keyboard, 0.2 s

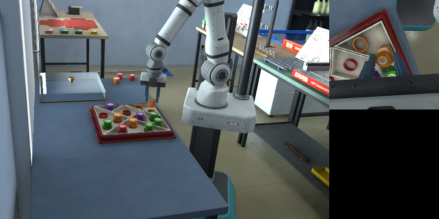R -3 615 1495, 0 100 1, 100 0 -6, 37. Base. Camera 1478, 4 40 91, 100 -9 0

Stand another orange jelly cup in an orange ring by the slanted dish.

> d2 f1 s6 x6
